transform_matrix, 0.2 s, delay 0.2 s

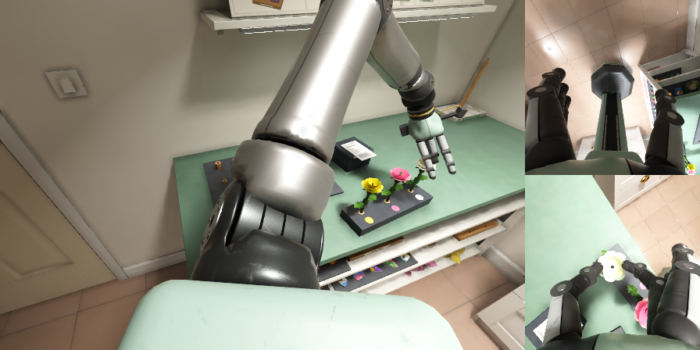R -403 -701 183, -50 7 -86, 8 100 3, 27, tips 0 -24 145, 23 87 141, 0 21 147, -23 87 140. L 484 33 294, 0 0 -100, 0 -100 0, 126, tips 0 76 145, 23 -74 147, 0 -74 147, -23 -74 147. Base. Head -86 41. Camera 57 -87 605, 5 -75 -65, -100 -7 0
right matrix: -0.859 0.085 -0.504 -0.403 0.060 0.996 0.066 -0.701 0.508 0.026 -0.861 0.183; gripper: 0.027; thumb: 0.000 -0.024 0.145; index: 0.023 0.087 0.141; middle: 0.000 0.021 0.147; ring: -0.023 0.087 0.140
left matrix: 1.000 0.000 -0.002 0.484 0.000 -1.000 0.001 0.033 -0.002 -0.001 -1.000 0.294; gripper: 0.126; thumb: 0.000 0.076 0.145; index: 0.023 -0.074 0.147; middle: 0.000 -0.074 0.147; ring: -0.023 -0.074 0.147
base: 0.000 0.000 0.000
head: -1.498 0.710

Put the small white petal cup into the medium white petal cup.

right matrix: -0.858 0.084 -0.507 -0.403 0.060 0.996 0.063 -0.700 0.510 0.023 -0.860 0.181; gripper: 0.012; thumb: 0.000 -0.018 0.143; middle: 0.000 0.013 0.144
left matrix: 1.000 0.000 -0.003 0.484 0.000 -1.000 0.002 0.033 -0.003 -0.002 -1.000 0.294
